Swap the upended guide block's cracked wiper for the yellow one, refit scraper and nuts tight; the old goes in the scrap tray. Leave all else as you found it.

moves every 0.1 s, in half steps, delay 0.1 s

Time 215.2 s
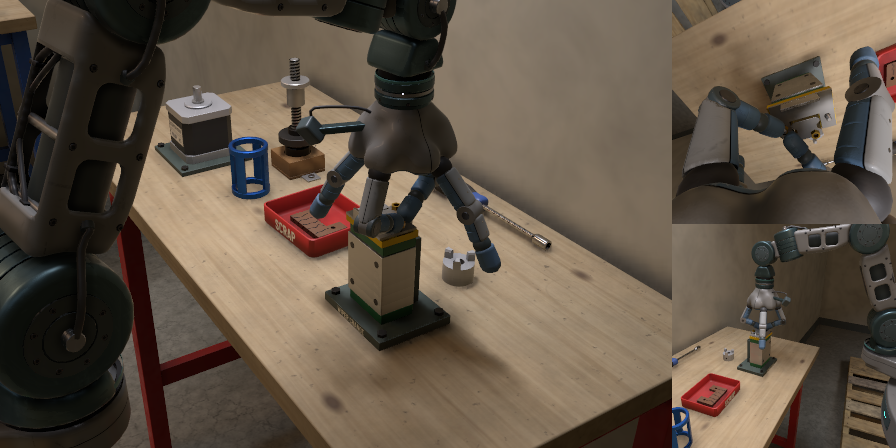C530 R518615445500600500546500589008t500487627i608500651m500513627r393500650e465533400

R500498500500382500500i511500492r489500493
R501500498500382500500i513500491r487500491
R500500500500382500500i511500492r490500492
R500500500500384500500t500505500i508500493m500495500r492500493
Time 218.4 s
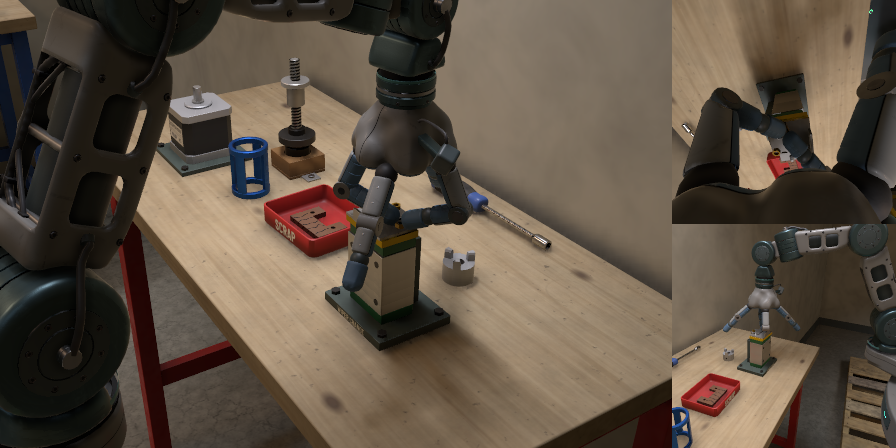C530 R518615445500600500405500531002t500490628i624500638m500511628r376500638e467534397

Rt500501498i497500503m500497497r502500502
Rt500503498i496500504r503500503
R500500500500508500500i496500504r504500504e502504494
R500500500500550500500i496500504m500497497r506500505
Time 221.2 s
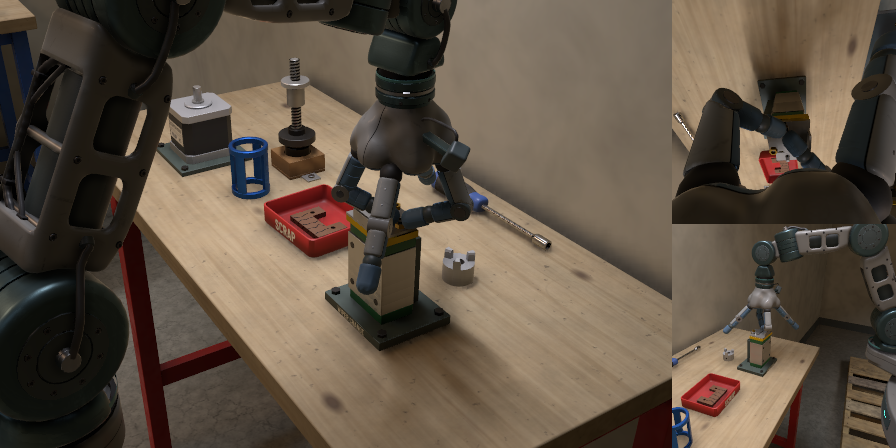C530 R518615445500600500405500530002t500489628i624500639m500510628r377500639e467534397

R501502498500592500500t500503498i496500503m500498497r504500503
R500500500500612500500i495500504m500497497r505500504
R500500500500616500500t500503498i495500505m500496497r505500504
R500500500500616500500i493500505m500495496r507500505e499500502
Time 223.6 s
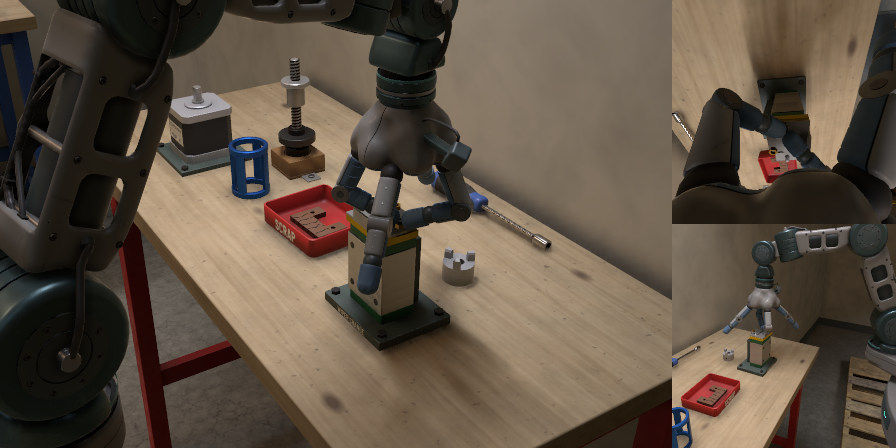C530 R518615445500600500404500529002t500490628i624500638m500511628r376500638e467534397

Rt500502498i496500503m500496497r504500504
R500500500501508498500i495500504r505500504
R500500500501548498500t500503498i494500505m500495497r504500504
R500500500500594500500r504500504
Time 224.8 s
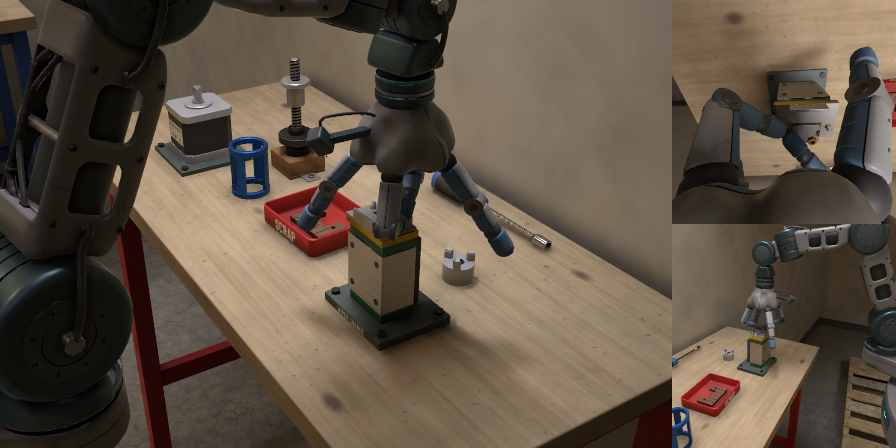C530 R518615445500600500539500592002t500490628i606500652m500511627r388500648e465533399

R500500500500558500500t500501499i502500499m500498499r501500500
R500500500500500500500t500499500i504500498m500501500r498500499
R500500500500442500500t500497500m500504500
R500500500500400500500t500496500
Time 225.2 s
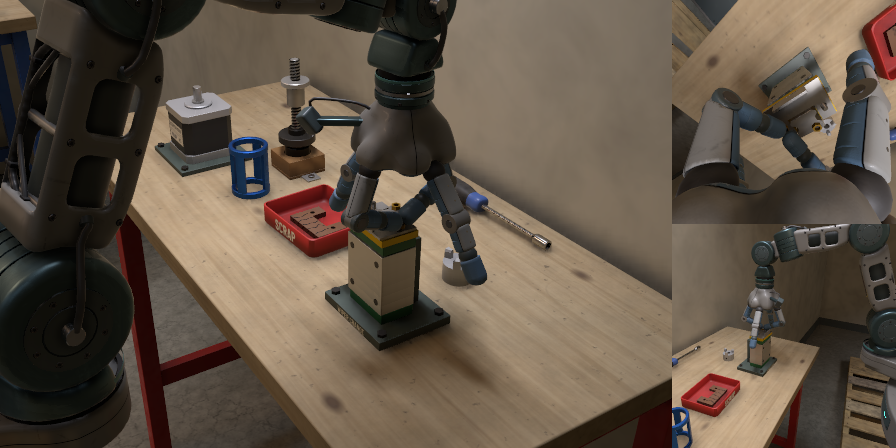C530 R518615445500600500574500567002t500490628i605500652m500511628r390500649e464532401

R500500500500384500500i506500496r496500497
R500500500499382502500t500498500i511500492r493500495
R499500502499382502500i512500491r491500492
R502500501500382500500i512500491r492500493
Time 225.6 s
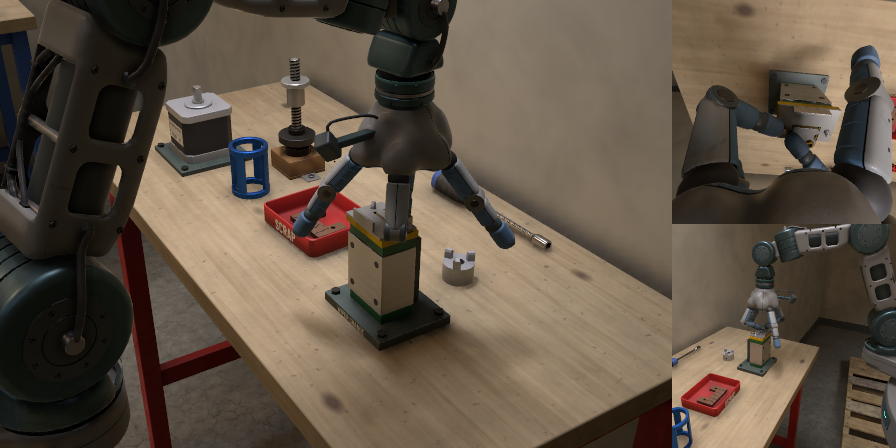C530 R518615445500600500503500600010t500486628i611500649m500514628r386500646e465533399

R501500498500382500500i508500493
R500500500500384500500t500505500i506500495m500495500r496500496
R500500500500394500500
R500500500500412500500t500505500m500495500e506506489
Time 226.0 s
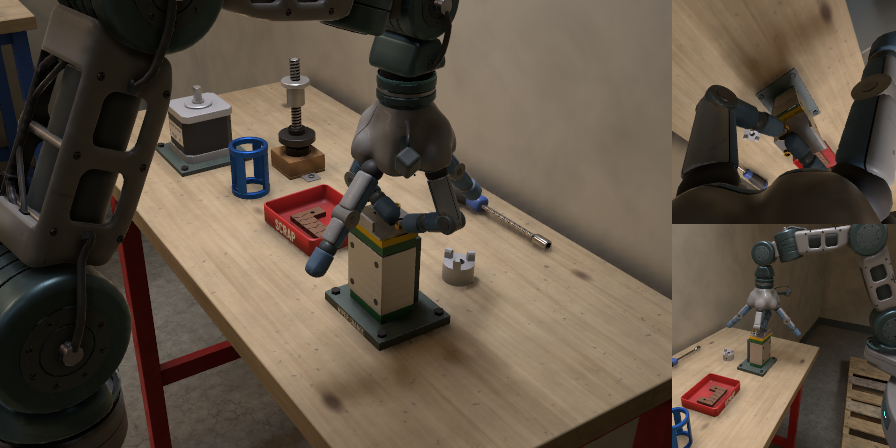C530 R518615445500600500425500566009t500486628i623500640m500514627r378500640e467534398

R500500500501450498500t500505500
R500502500501494498500t500501498m500498497
R500502500500548500500t500501497i498500502m500497496r503500502
R498502499500590500500i496500503r504500504
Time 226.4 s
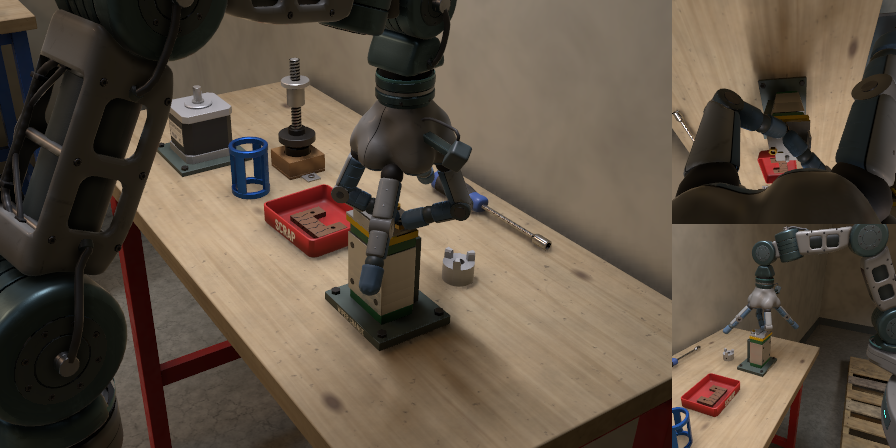C530 R518615445500600500407500536002t500490628i624500639m500511628r376500638e467534397

R500500500500612500500i496500504r505500504
R500500500500616500500t500502498i495500504m500496497r507500505
R500500500500618500500i493500505r506500505
R500500500502618501500t500503498i494500505r507500505
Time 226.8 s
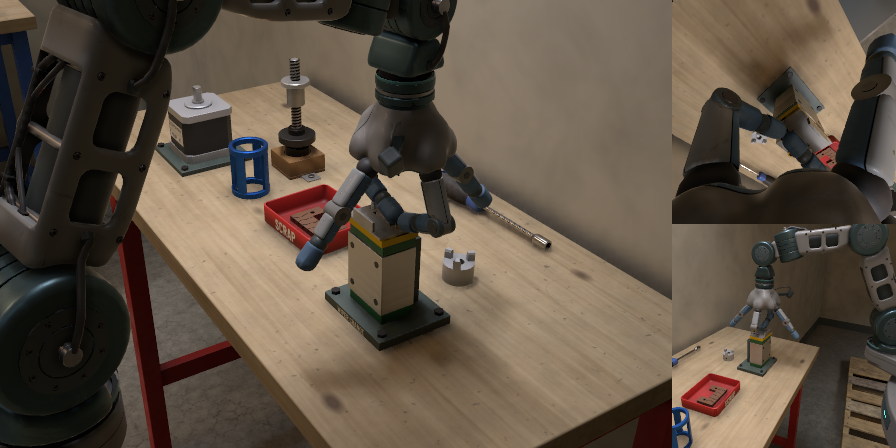C530 R518615445500600500453500588002t500490627i620500642m500511627r381500643e466533398

R500500500502618501500i493500505m500495496r507500505
R500500500500616500500i493500505r507500504
R500500500500616500500t500504497i495500503m500494495r507500505
R500500500500606500500t500503498m500495496r504500503
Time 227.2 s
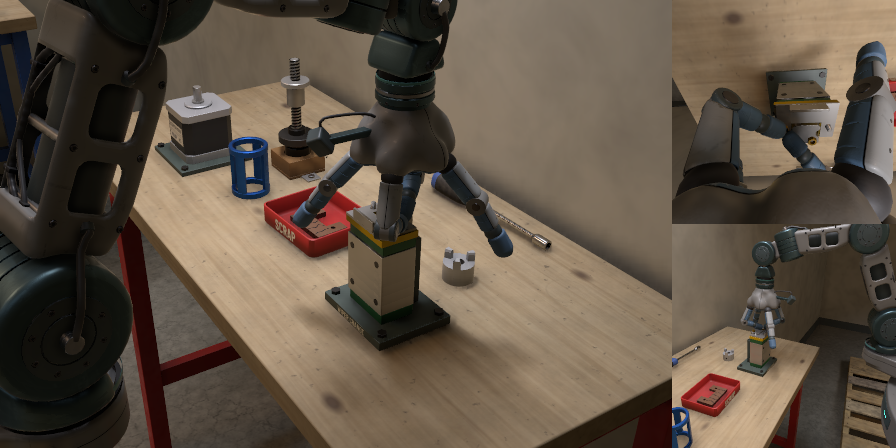C530 R518615445500600500539500592002t500490627i612500648m500511627r389500648e465532399

R500500500500558500500t500501499i502500499m500498499r499500500
R500500500500500500500t500499500i504500498m500501500r496500497
R500500500500440500500t500496500i503500498m500504500
R500500500499400502500
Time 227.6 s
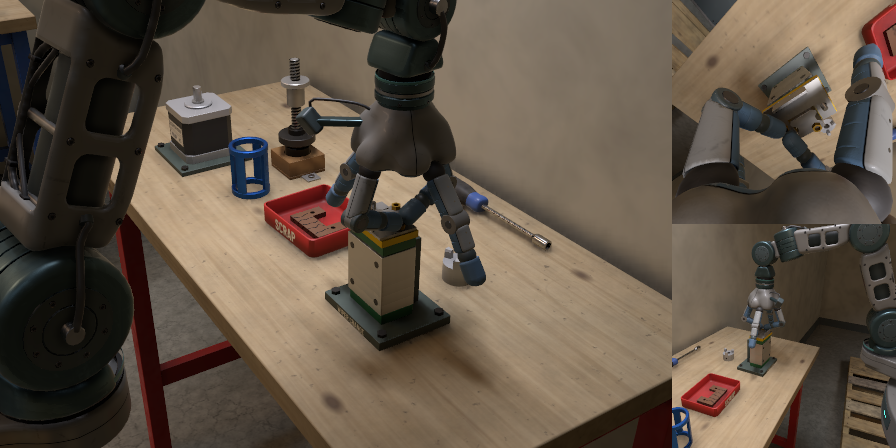C530 R518615445500600500570500571003t500489627i612500648m500511627r390500649e464532400

R500500500499384502500i503500497m500503500r495500497
R500500500500382500500i507500494r492500494
R500500500501382498500i508500494r491500493e506508487
R500500500500382500500i507500495
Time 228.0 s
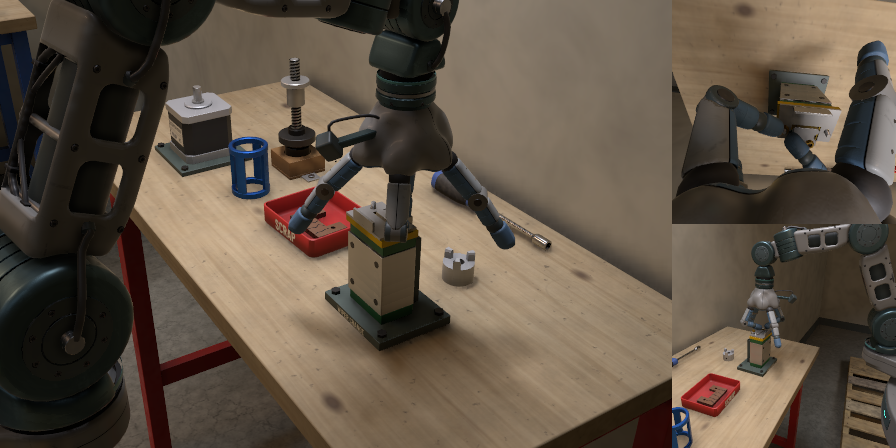C530 R518615445500600500503500600010t500486627i615500646m500514627r385500646e466533399

R500500500500382500500i505500496r495500495
R499500502500384500500t500505500i504500496m500495500r495500496
R500500500500394500500
R500500500500412500500t500505500
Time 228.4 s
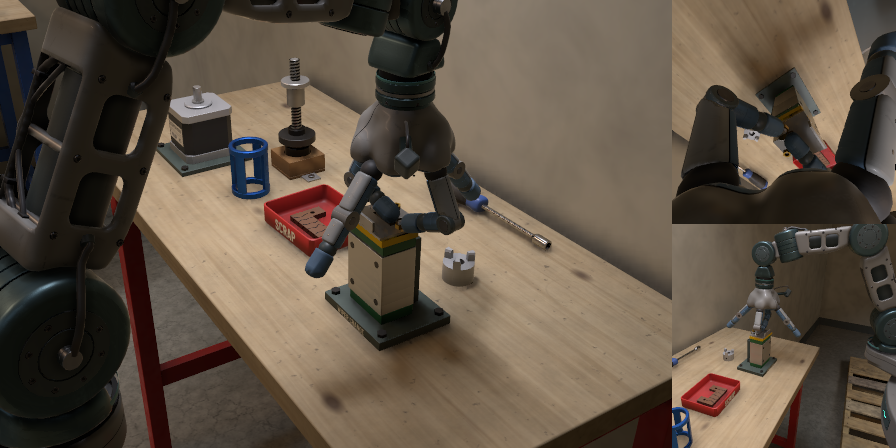C530 R518615445500600500418500558006t500488627i623500639m500513627r377500639e467534397

R500500500500448500500t500499500m500495500
R500500500500482500500t500501498i499500500m500498497r501500501
R500502500t500502498i497500502m500497497r503500503
Rt500504497i495500504m500497496r505500504
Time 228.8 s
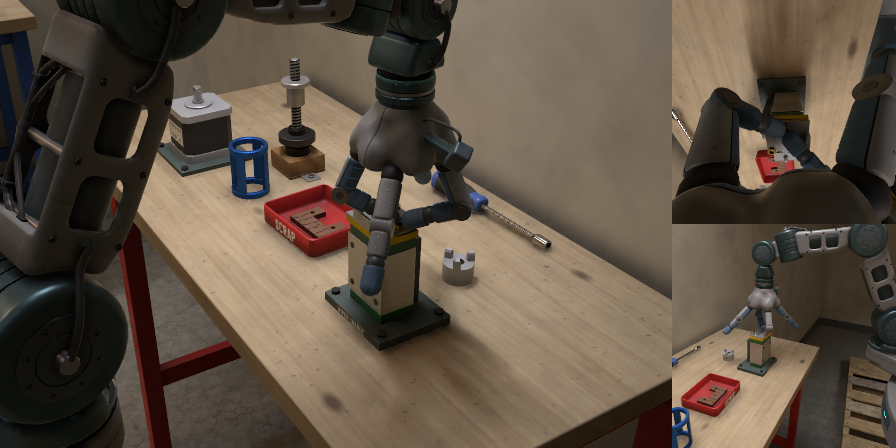C530 R518615445500600500404500528002t500489628i623500639m500510628r376500638e467535397

Ri495500505r505500505
Ri495500504m500495496r506500505
R500500500500526500500t500504497i494500505r506500505
R500500500500572500500m500494495r503500502
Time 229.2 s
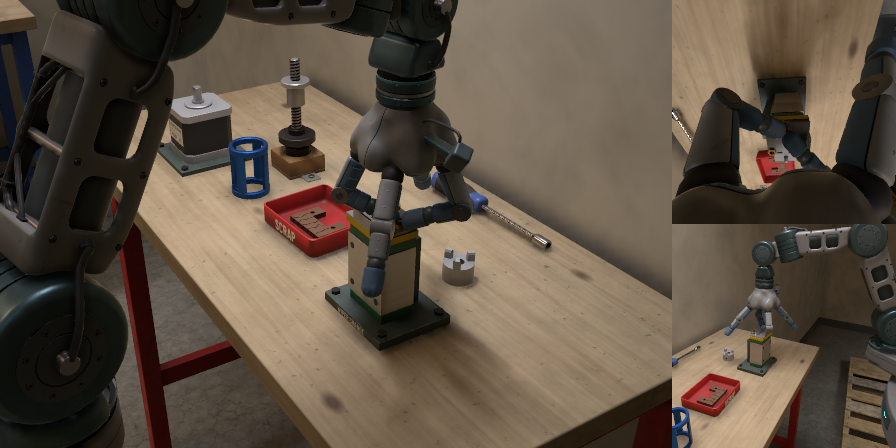C530 R518615445500600500405500531002t500490627i618500644m500510627r382500644e467535397

R500500500500606500500i496500503
R500500500500616500500t500505496i497500502m500493494
R500500500500618500500r503500502
R500500500500618500500i498500501m500492493r504500503
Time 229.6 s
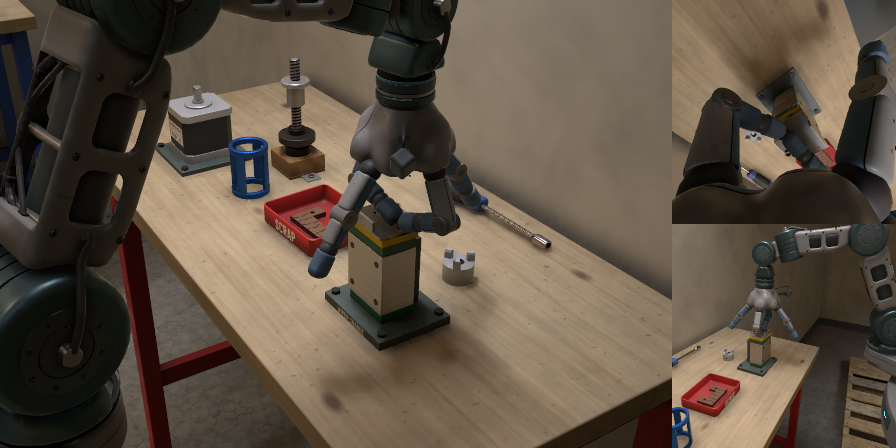C530 R518615445500600500444500583002t500490627i613500647m500511627r385500645e466534398

R500500500500618500500e499498504
R500500500500618500500t500506495i499500501m500491492r503500502
R500500500500616500500
R500500500500616500500i498500501m500490490r502500501
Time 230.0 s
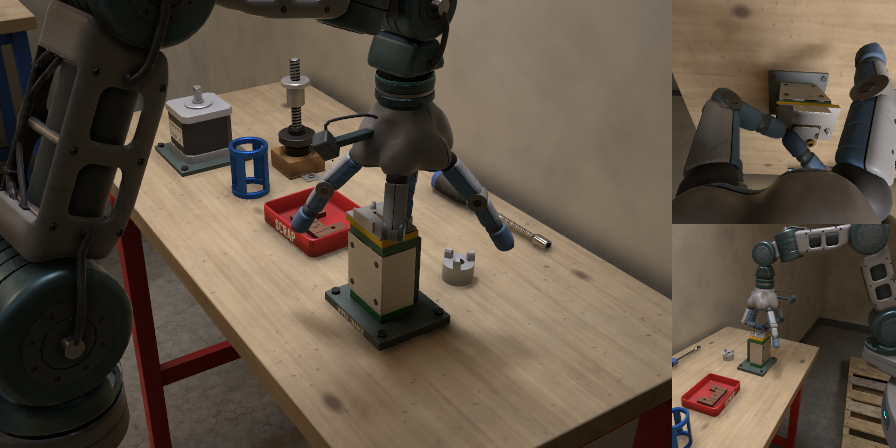C530 R518615445500600500529500596002t500490628i612500648m500511628r388500648e465533399

R500500500500584500500t500503497i499500500m500495495r501500500
R500500500500528500500t500500499i500500499m500501500r499500499
R500500500500468500500t500498500m500502500
R500500500499418502500t500496500m500504500
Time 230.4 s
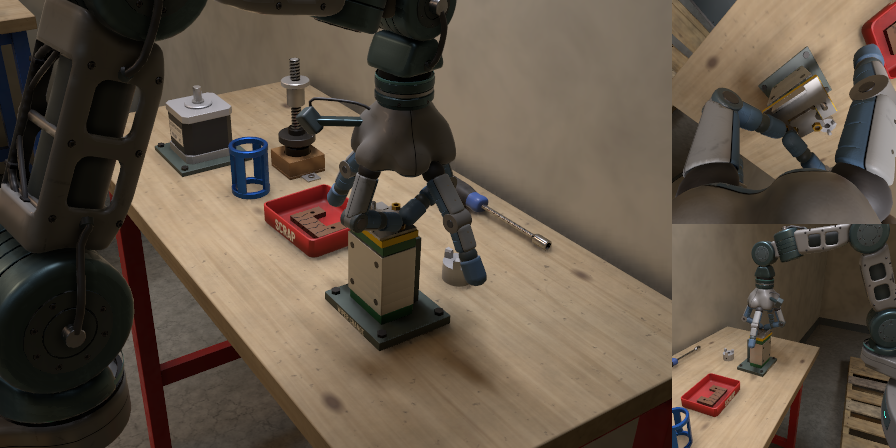C530 R518615445500600500576500564002t500490628i610500648m500511628r390500648e464532400

R500500500499390502500i501500500r499500500
R500500500500382500500i504500498r495500496
R500500500500382500500t500499500i505500497r493500495
R500500500500382500500i507500495r493500495
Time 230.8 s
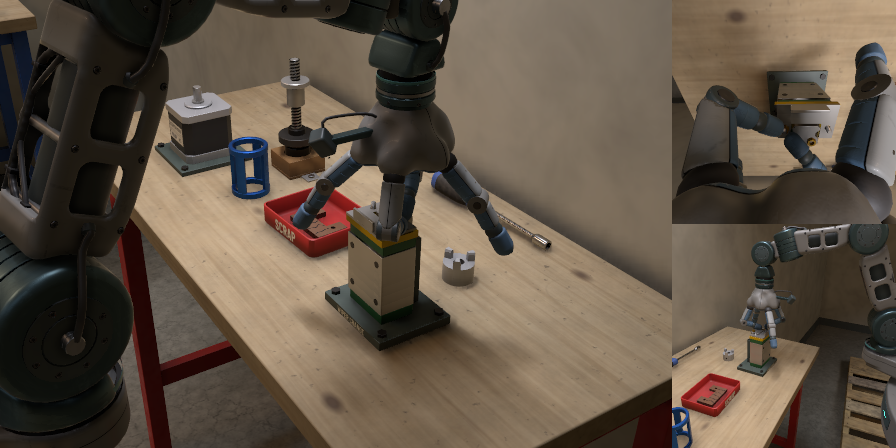C530 R518615445500600500514500599009t500486628i612500647m500514627r388500647e465533399

R500500500500382500500i507500494r494500496
R500500500500382500500r496500497
R500500500500388500500t500505500i506500495m500495500r495500496
R500500500500400500500
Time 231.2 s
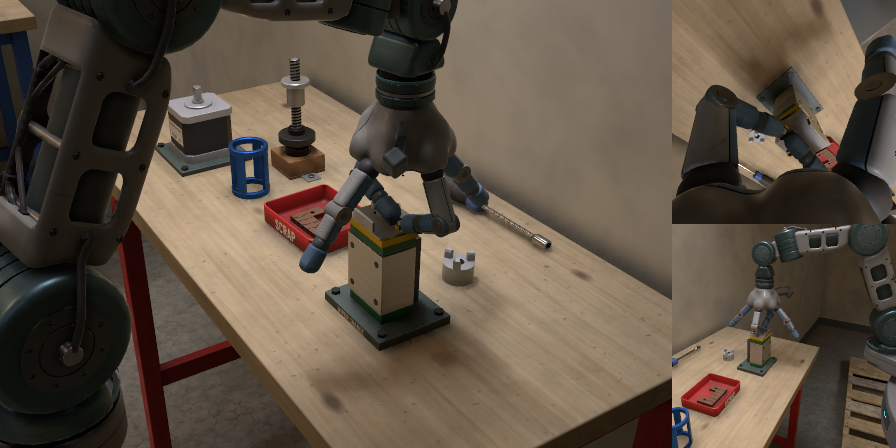C530 R518615445500600500432500573010t500486628i620500642m500514627r380500641e466534398

R500500500500430500500t500505500m500495500
Rt500505500m500495500
R500500500500522500500t500502498m500497497
R500502500500572500500t500506492i495500505m500490489r503500502e501500498
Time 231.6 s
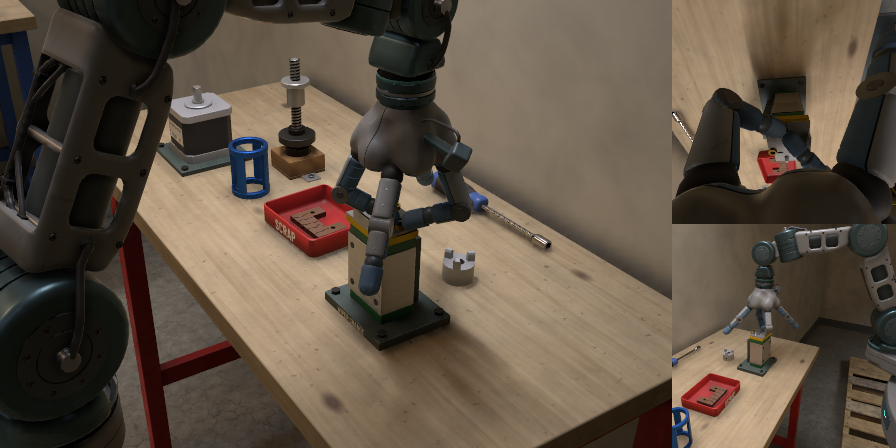C530 R518615445500600500405500532002t500490629i624500638m500511629r376500639e467534397

R500504500500604500500t500510487i493500506m500484481r506500505
R500502500500614500500t500511487m500483480r507500506
R500500500500618500500i493500505m500483481r507500505
R500500500500618500500i493500505r507500505
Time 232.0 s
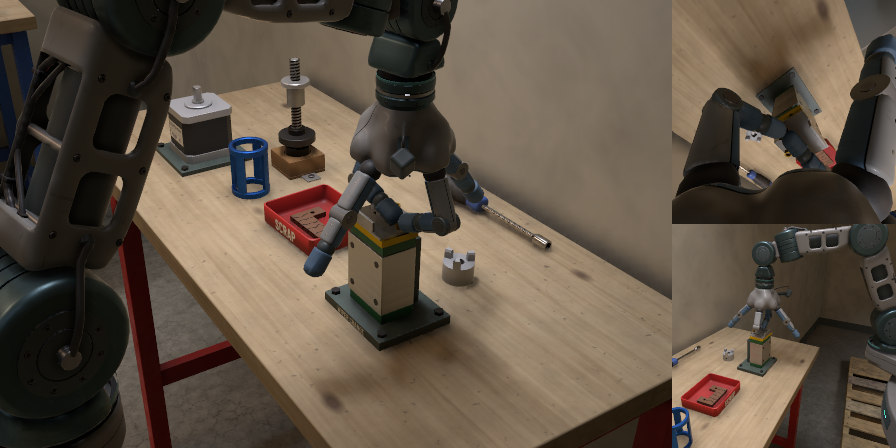C530 R518615445500600500444500583002t500490628i618500643m500510628r381500642e467534397

R500500500500618500500i493500505r507500505
R500500500500618500500i493500505r507500505
R500500500500616500500i493500505r507500505
R500500500500616500500i493500504r507500504
